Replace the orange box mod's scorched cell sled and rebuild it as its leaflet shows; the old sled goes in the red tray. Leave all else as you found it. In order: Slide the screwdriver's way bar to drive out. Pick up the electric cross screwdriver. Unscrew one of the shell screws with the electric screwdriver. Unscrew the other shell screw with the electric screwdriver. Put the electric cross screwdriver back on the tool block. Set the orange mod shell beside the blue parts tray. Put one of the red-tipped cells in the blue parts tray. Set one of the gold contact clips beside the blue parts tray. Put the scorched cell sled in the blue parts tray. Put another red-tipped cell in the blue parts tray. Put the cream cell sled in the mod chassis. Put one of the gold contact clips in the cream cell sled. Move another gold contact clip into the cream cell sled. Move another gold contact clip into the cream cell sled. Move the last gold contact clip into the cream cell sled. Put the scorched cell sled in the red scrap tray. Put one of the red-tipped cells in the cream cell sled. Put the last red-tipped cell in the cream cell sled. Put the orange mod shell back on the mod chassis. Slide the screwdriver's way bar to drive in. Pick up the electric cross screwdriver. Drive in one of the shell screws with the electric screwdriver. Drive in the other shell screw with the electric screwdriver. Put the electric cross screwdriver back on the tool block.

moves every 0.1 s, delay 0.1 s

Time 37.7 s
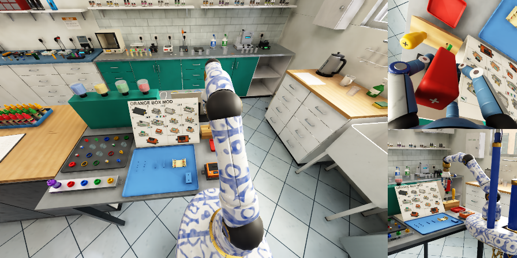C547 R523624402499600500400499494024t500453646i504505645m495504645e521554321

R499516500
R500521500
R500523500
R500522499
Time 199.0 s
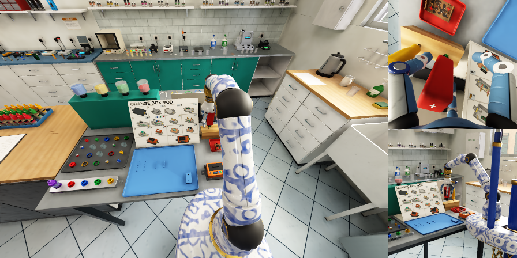C547 R524638399500600499400500501087t500448647i544526647m456526647e527552320

R494502511
R495501505
hold
hold
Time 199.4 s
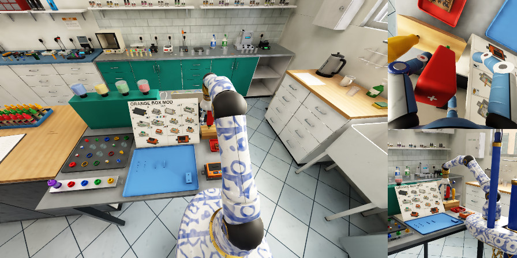C547 R522639404500600500400500501087t500448647i545526647m456526647e526557325

hold
Rt500505500i496497500m504498500
hold
Rt500505500i496497500m504498500
Rt500500499i496498500m504497500
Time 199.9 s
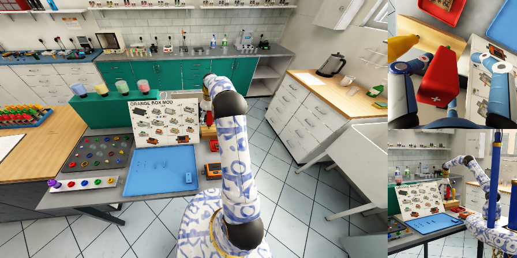C547 R522639404500600500400500501080t500452647i541524647m459524647e526557325

Rt500499500i496498500m504497500
Ri496498500m504497500
Ri496497500m505498500
Ri496497500m505498500
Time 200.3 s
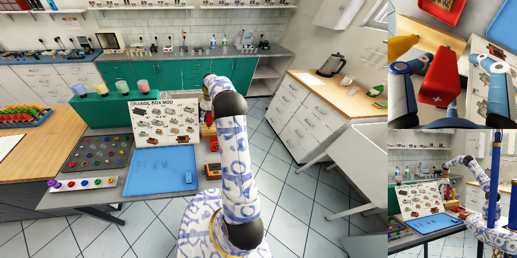C547 R522639404500600500400500501074t500451647i537521647m463521647e526557324

Ri496497500m505497500
Ri495498500m505497500
Ri495498500m505497500
Ri495498500m505497500
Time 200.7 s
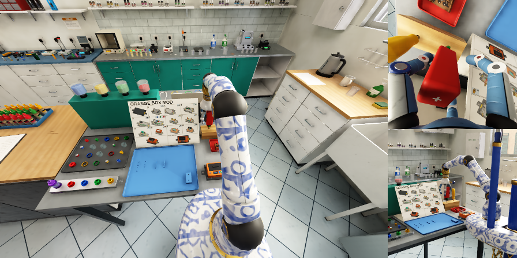C547 R522639404500600500400500501066t500451647i532519647m469518647e526557324

Ri495497500m505497500
Ri495497500m505497500
Ri495497500m505497500
Ri495497500m505497500
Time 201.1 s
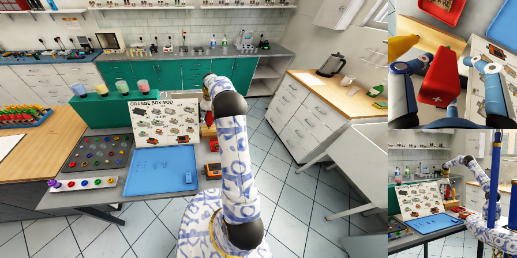C547 R522639404500600500400500501057t500451647i526515647m475515647e526557324

Ri495497500m505497500
Ri495497500m505497500
Ri495497500m505497500
Ri495497500m505497500
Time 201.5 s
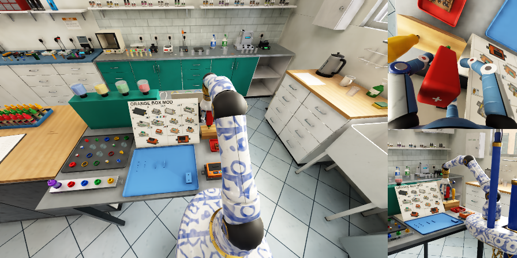C547 R522639404500600500400500501048t500451647i521512647m480511647e526557324

Ri495497500m505497500
Ri495497500m505497500
Ri495497500m505497500
Ri495497500m505497500
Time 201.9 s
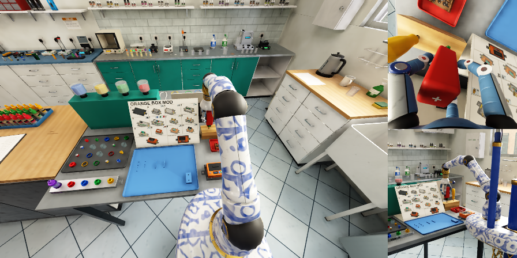C547 R522639404500600500400500501041t500450647i516509647m485509647e526557324

Ri495497500m506497500
Ri495497499m506496499
Ri495497500m506496499
Ri495497500m506496499
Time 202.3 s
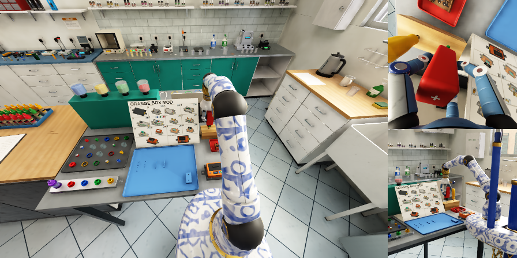C547 R522639404500600500400500501033t500450647i510506647m490506648e526557324

Rt500500499i496497500m506496499
Rm503497498
Rt500516497i483490487m518488486
Rt500534492i467482469m533480468
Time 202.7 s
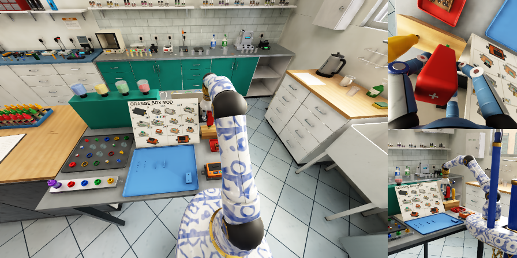C547 R522639404500600500400500501028t500449646i506503647m494504647e526557324

Rt500547483i459477449m541476449
Ri461478452
Ri460477451m541475449
hold
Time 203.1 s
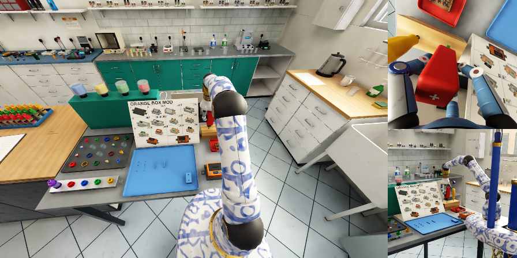C547 R522639404500600500400500501024t500452646i505503645m496504646e526557324

Rt500544483
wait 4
R501497499
hold
R500498500
hold
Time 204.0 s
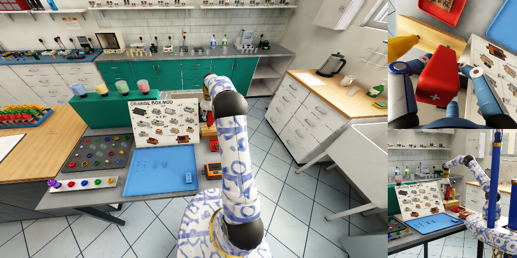C547 R522639403500600500400500501024t500453646i505503645m496504646e526557324

hold
R500487500
R500475500
R500464499501500500500
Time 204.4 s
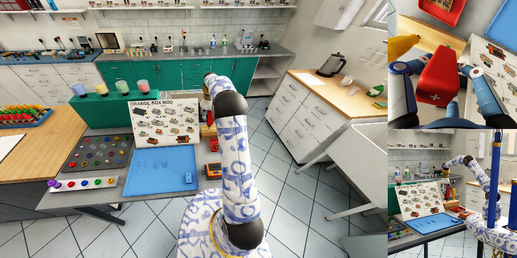C547 R522637404500600500400500501024t500453646i505503645m496504646e526556324

R500459495502500499500
R499462484502500499500
R498470472
R498484456501501500500
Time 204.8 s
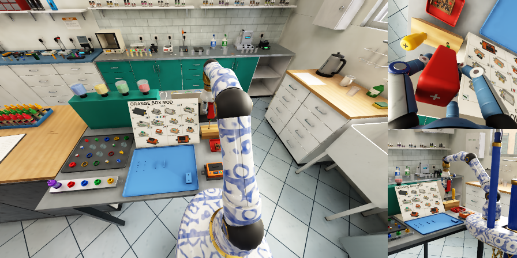C547 R522621401500600502400500501024t500453646i505504645m496504646e527551318

R497498444
R497503438500501499500
R497504438499502499500
R497504439
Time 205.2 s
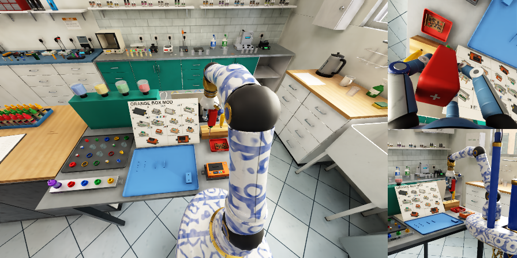C547 R521619375501600504400501503024t500453646i505504645m496504646e531536291

R497504438499501500500
R498504438499501500500
R498504439
R498504441498501499500
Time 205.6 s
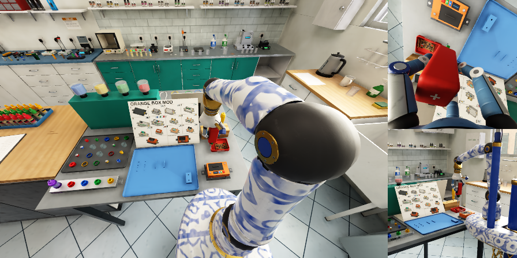C547 R520621348500600505400500505024t500453646i505504645m496504646e537531267

R497504445498502499500
R498507460e515504470
R499509477
R500505491
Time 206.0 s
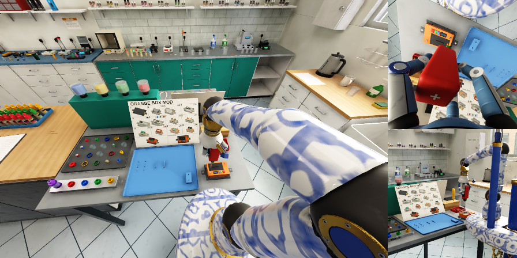C547 R519623329501600504400501507024t500453646i505504645m496504646e542532255

R500501498
hold
hold
hold
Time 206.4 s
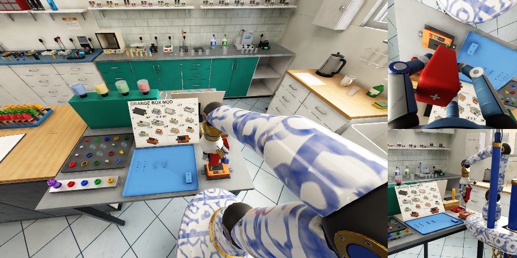C547 R519625326501600503400501507024t500453646i505504645m496504646e543532253

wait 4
R500499500
R500500500
hold
hold
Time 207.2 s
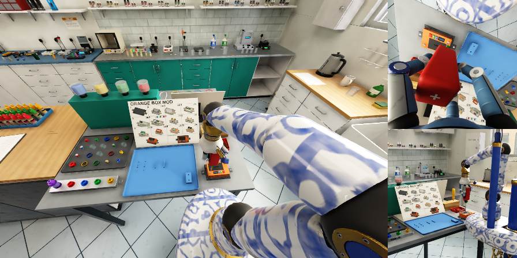C547 R519625326501600503400501507024t500453646i505504645m496504646e543532253

hold
R500500501499502500500
R500502503498504501500
R501503504498506501500
R501503504498506501500
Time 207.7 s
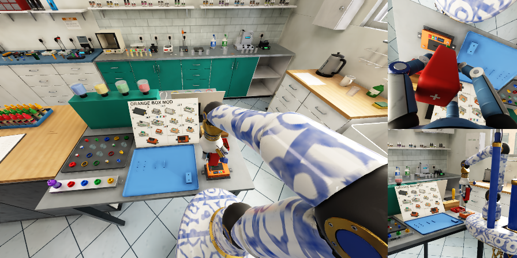C547 R519627327500600501401500512024t500453646i505504645m496504646e542532256

R501502503498504501500
R500501502499503500500
hold
hold
